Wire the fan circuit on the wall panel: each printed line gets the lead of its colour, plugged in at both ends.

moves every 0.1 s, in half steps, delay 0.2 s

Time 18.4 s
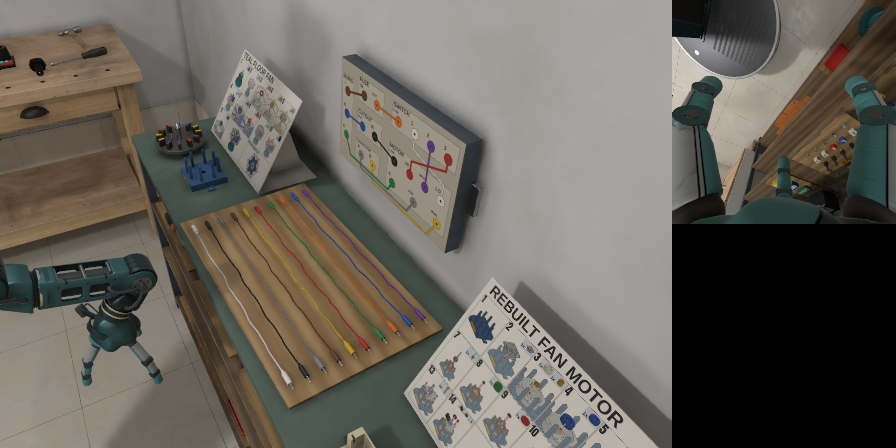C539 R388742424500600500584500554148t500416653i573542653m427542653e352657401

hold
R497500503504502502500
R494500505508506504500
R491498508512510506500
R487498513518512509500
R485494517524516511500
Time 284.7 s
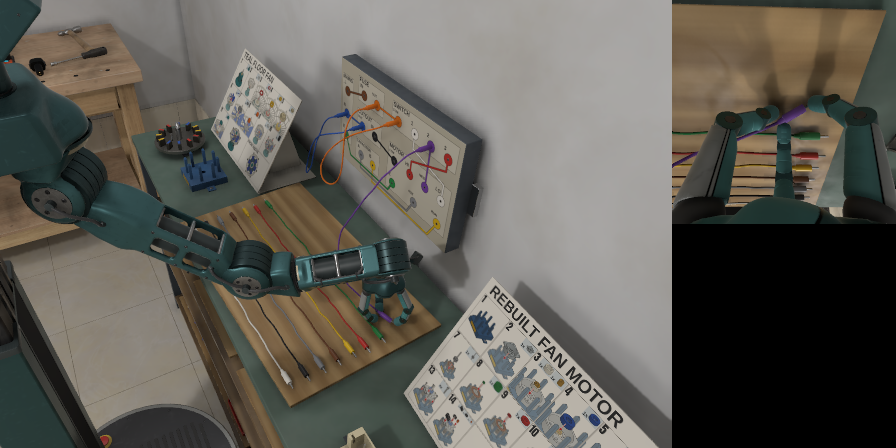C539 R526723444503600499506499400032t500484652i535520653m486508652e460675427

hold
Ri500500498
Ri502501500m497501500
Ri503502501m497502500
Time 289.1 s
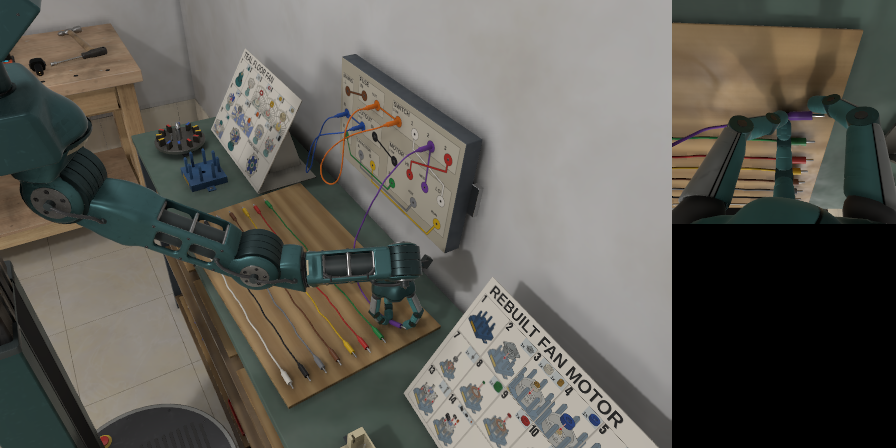C539 R530723441502600499506499400019t500496650i535520652m491505652e465667426

hold
Rt500489502m493504500
Rm492505499
Rt500488502m492505499
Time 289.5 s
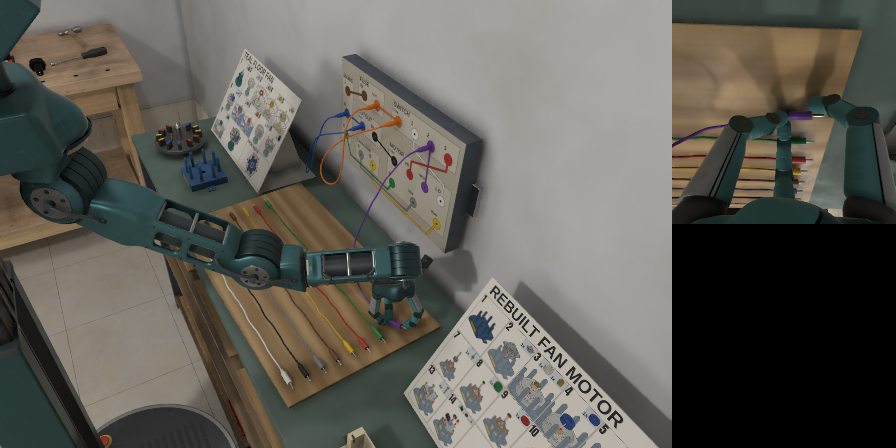C539 R530723441502600499506499400020t500496651i535520652m490506653e465667426

Rt500490501m490506500
Rt500489502i501500501m493504502
Rt500490503m501500502
Rt500494503m507496501
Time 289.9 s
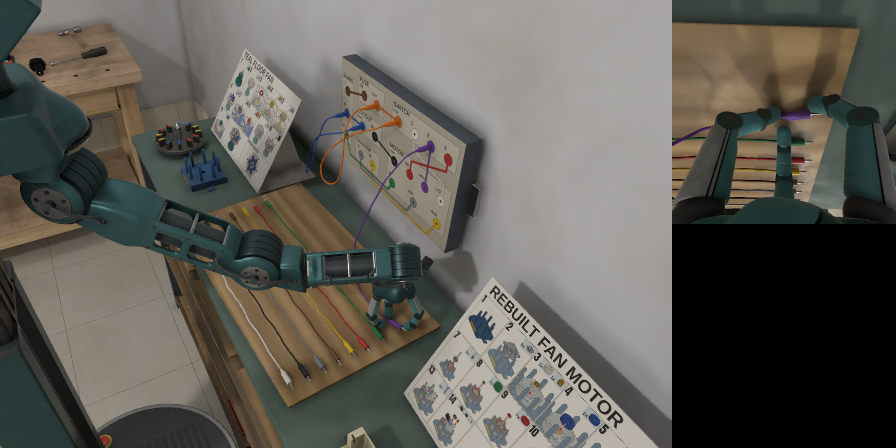C539 R531723441502600499506499400035t500484651i535520652m481511651e465667425

Rt500500503m508495501
Rt500507502m508495501
Rt500512499m505497500
Rt500515496m500500499
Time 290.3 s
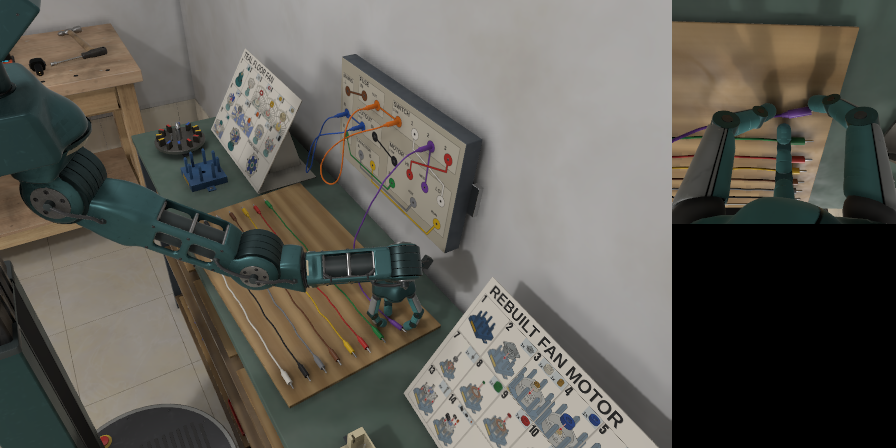C539 R530723441502600500506500400034t500481654i536521653m486508653e465666425

Rt500514493m498501499
Rt500507493m496502499
Rt500496498m494504500
Rt500491503m492505501
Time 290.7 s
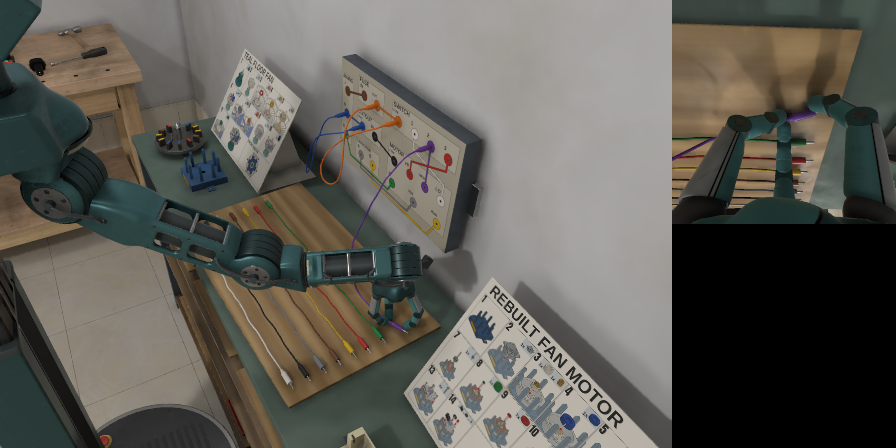C539 R530723441502600500506499400022t500495650i535520653m489506652e465667426

R500496500t500490505i501501500m492505502
R500490500m494503503
R500484500m499500502
R500480500t500498500m504497500
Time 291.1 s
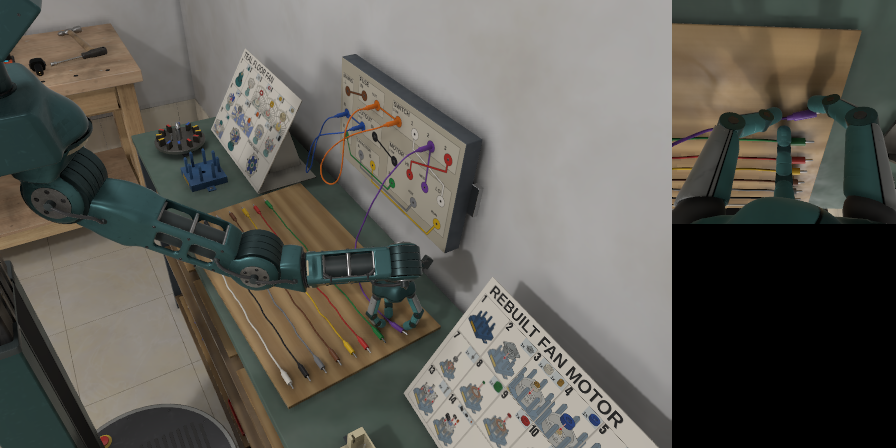C539 R530723441502600499506499400034t500487652i535520653m481511653e464667426

R499482498500506500500m506497499
R499486498500514500500
R497490497500522500500i499500500m503498499
R497488497500528500500
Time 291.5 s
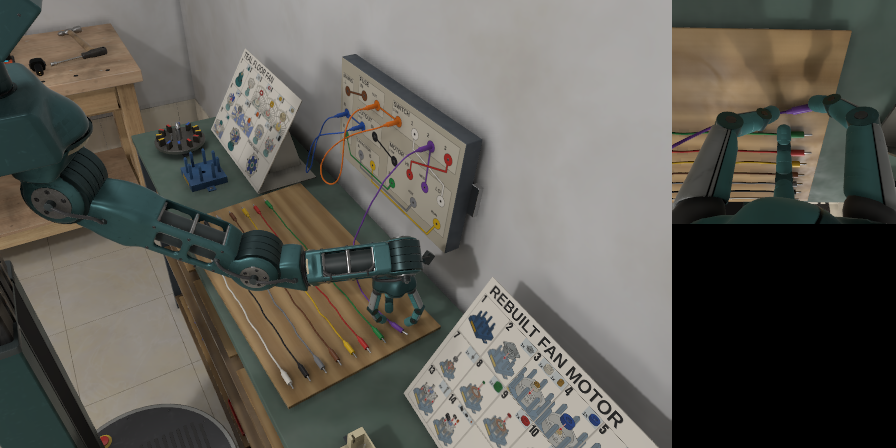C539 R530719441502600499503499400033t500485652i536521653m484509653e464667425

R495486497500534500500
R495486497500536500500
R495488497500534500500
R497488497500528500500
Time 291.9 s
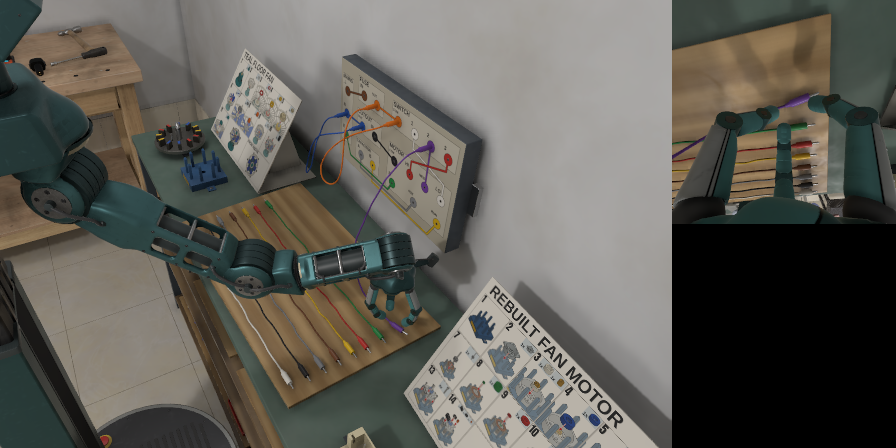C539 R530717440502600499482499402032t500484652i535520653m486508653e461672425

R497492497500522500500
R499494498500516500500
hold
R498498501500502500500
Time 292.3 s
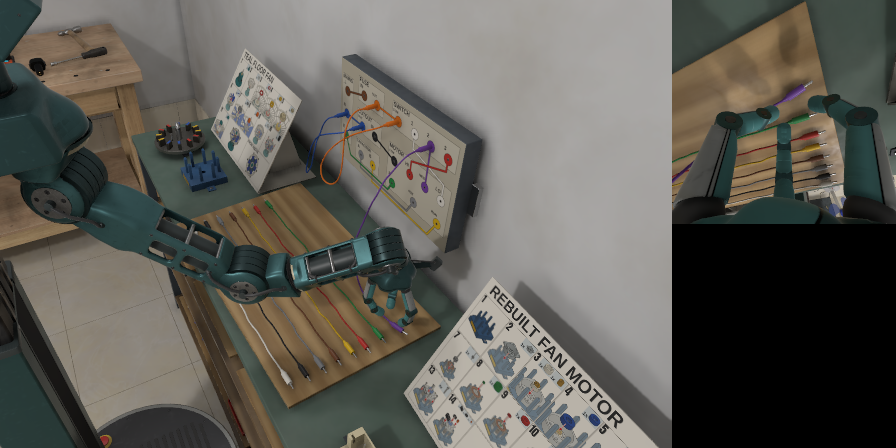C539 R529715439501600499463499407032t500484652i535520653m486508653e459676426

hold
R500500500
hold
hold
hold
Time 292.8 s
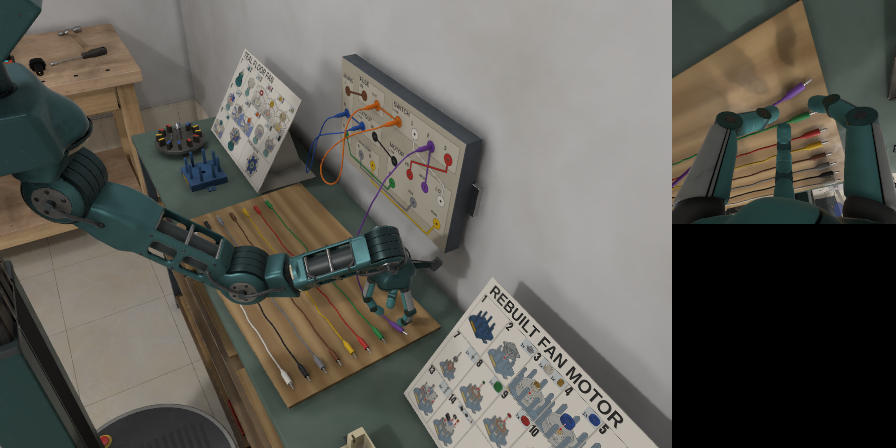C539 R529714439501600499461499408032t500484652i535520653m486508653e458677426

R503506497498496501500
R507512497498492501500
R512520496500486500500
R515522496499484498500
R513520497499486498500
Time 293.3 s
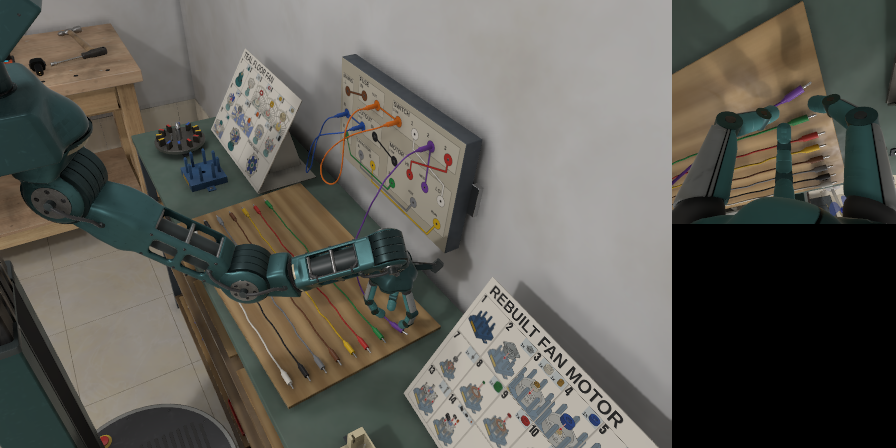C539 R530716439501600498465499406032t500484652i535520653m486508653e459676426

R510516497500488500500
R506518498
R502518499
R500516500
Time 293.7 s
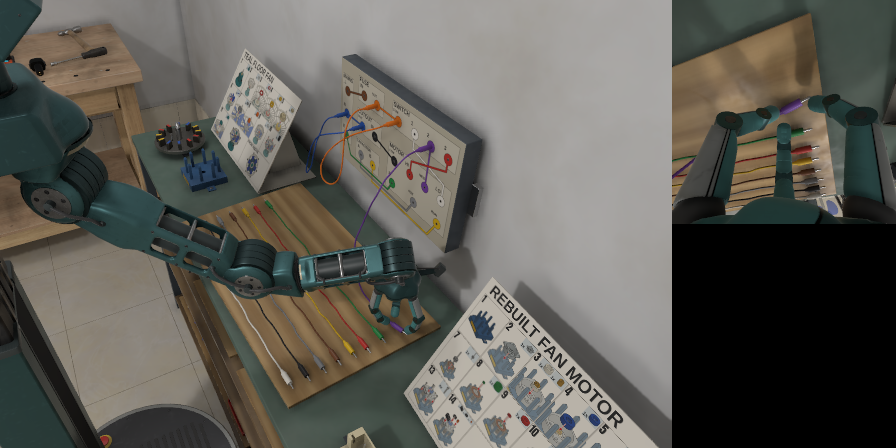C539 R532720438501600498474498403032t500484652i535520653m486508653e462672425

R500514500
hold
hold
hold
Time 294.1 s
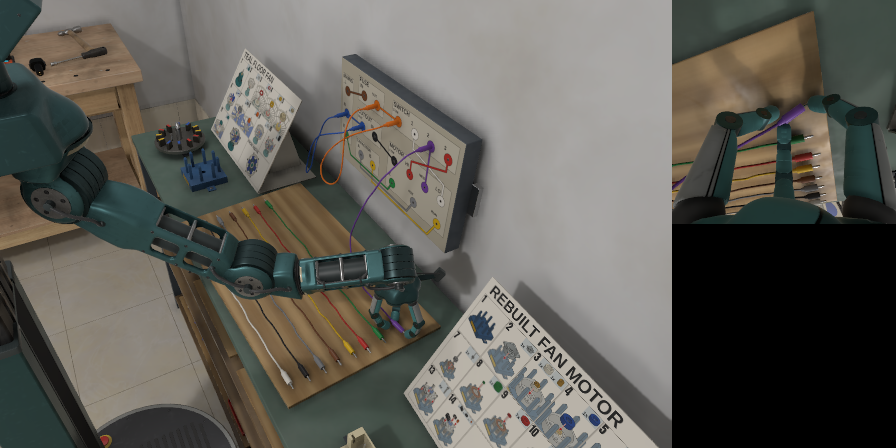C539 R532723438501600498474498403032t500484652i535520652m486508653e462672425

hold
hold
hold
hold
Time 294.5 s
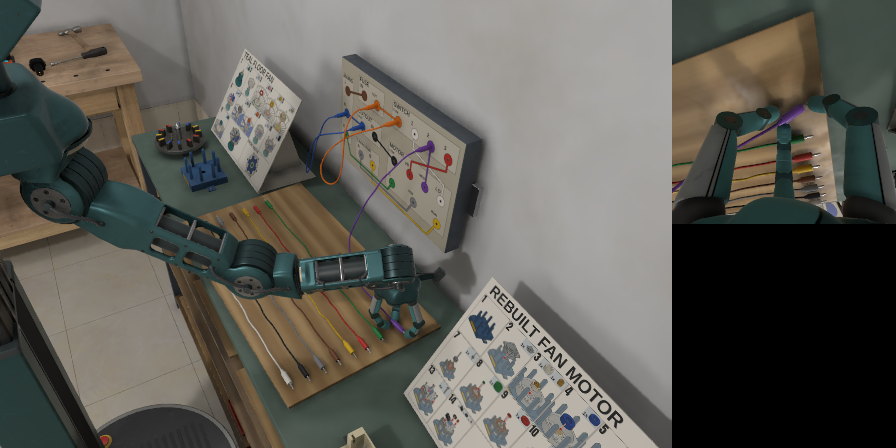C539 R532723438501600498474498403031t500484652i535520653m486508653e462672425

hold
Rm500500499
Rt500501500m502499499
Rt500507501i501500500m509495500
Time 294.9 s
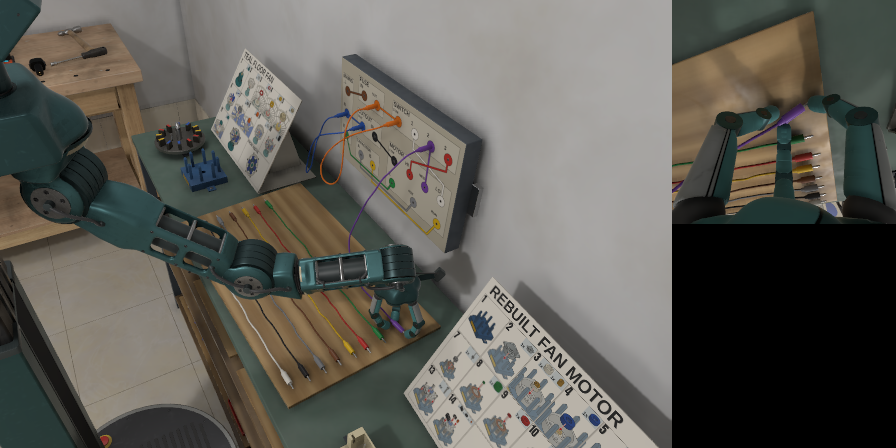C539 R532723438501600498474498403031t500484652i535520653m486508653e462672425

Rt500507500m507496500
Rt500510500m505497500
Rt500512498
R499504498t500513497i499500500m504498499
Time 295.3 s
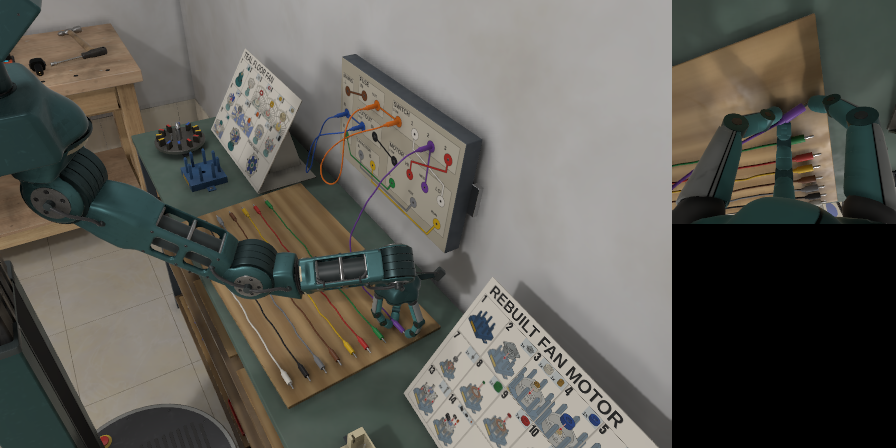C539 R533723438502600498474499403025t500489653i536521652m491505653e462672425

Ri498499500
Rt500500499i497498500m502499499
Rt500496499
Rt500495499i497498499m502499499
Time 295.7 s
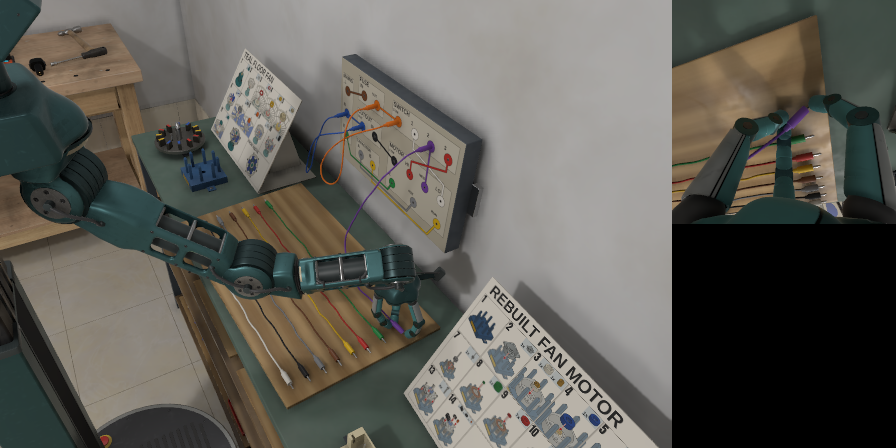C539 R533723438502600498474499403019t500497653i536521653m491505653e462672425

Rt500497500
Ri498499500m503498499
Rt500499500i501500500m504498498
Ri502501501m504497498
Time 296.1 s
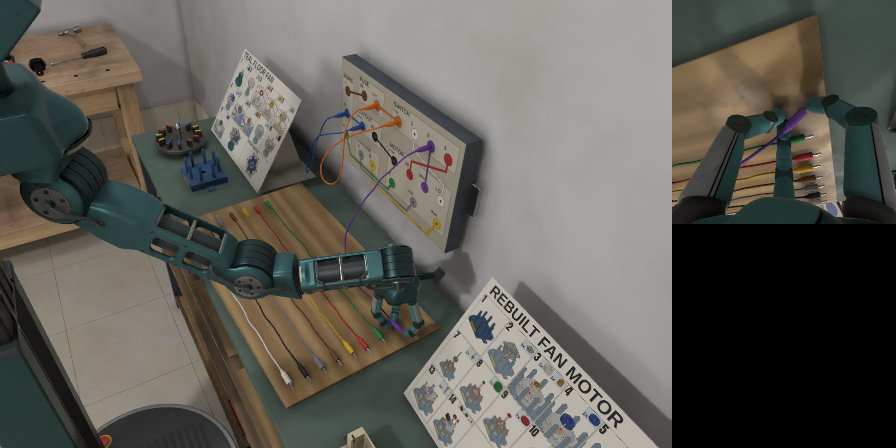C539 R532723438501600498474499403021t500492652i533519652m492505653e462672425

Ri504502501m505497498
Ri504503501m505497498
Ri504502500
Ri501501500
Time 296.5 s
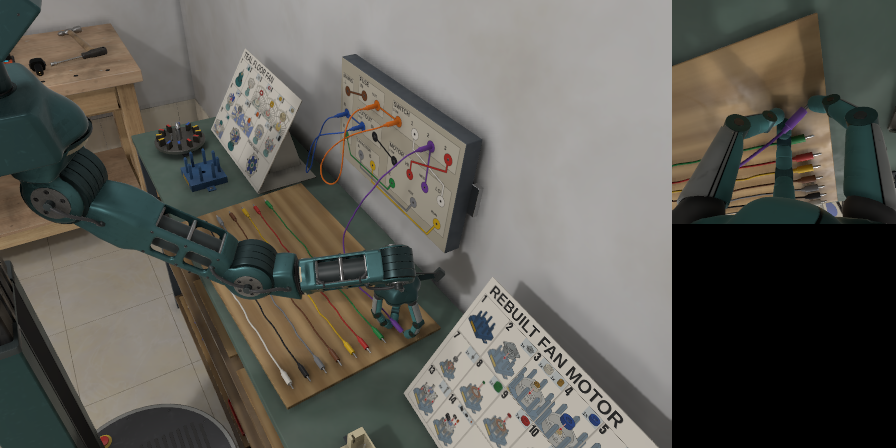C539 R532723438501600498474498403022t500491652i536521653m493504652e461672425

Ri498499499m503498498
R500502500494500492500m502499498
R498500501482500481500m501500499
R497498503482500481500m500500499
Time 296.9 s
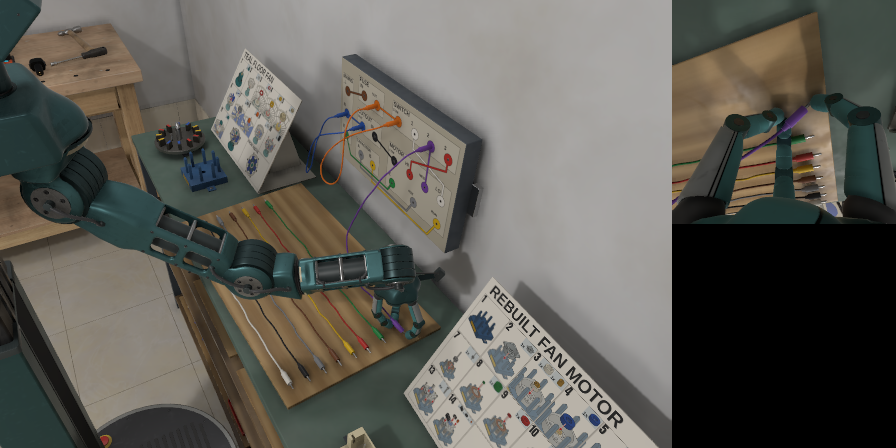C539 R532723438502600498474498403023t500491652i537521653m494504652e461672425

R498500501490500490500t500501501m499500500
hold
Rt500500501m500500501
hold
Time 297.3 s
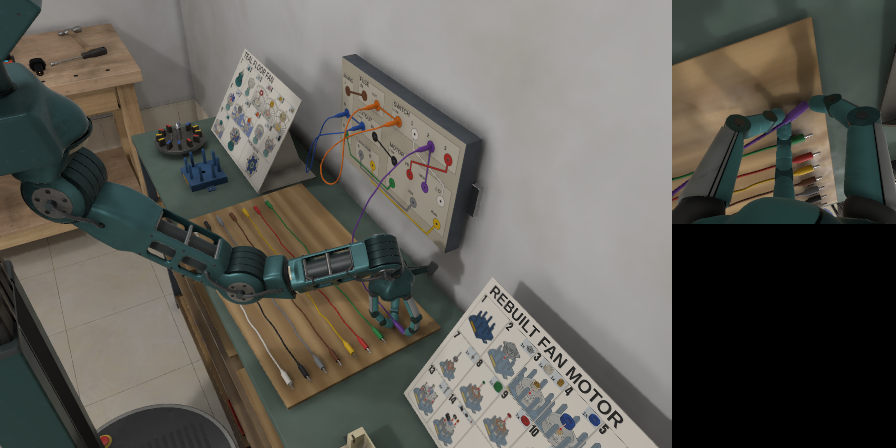C539 R532723438511599488474491404022t500492652i536521652m493504652e457679428

Rt500499500
Rt500502500m502499500
R500502500492500491500t500503499i496498500m504498499
R498500501482500481500t500504499
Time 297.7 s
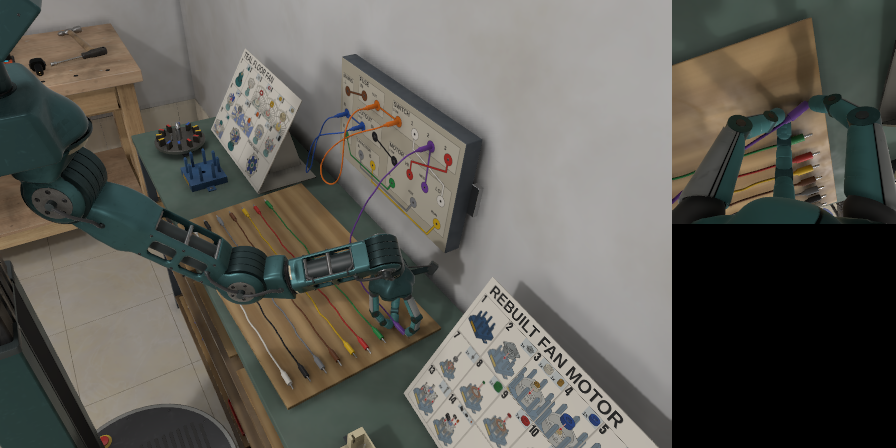C539 R532723438511599488474491404022t500492653i536521652m492504653e457679428

R498500504474500475500t500505500m505497500
R498498504473500473500t500505500i496498501m505497500
R498498501475498472500i496498500m505497499
R500500500475500472500t500505498i496498500
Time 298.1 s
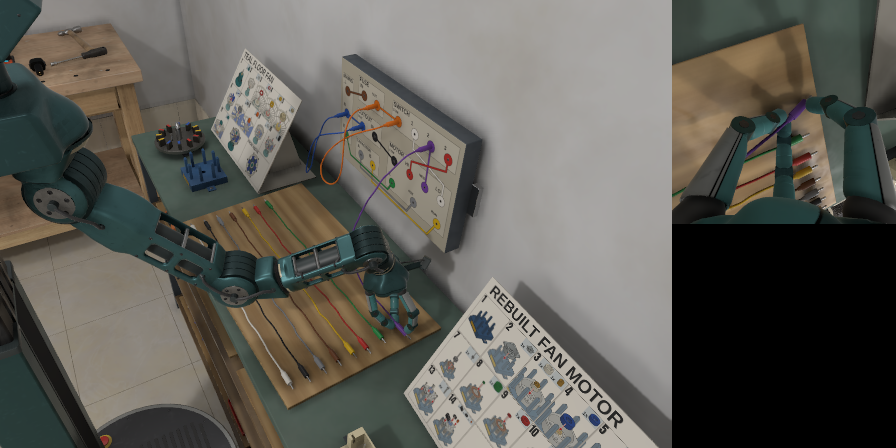C539 R533722438524594475472482406016t500495654i533519652m494503654e452685431

R498502501473500473500t500505498i495497500
R498500501473500473500
R498500501473500470500i496498500
R500500503475500472500t500500498i495497500m502499497
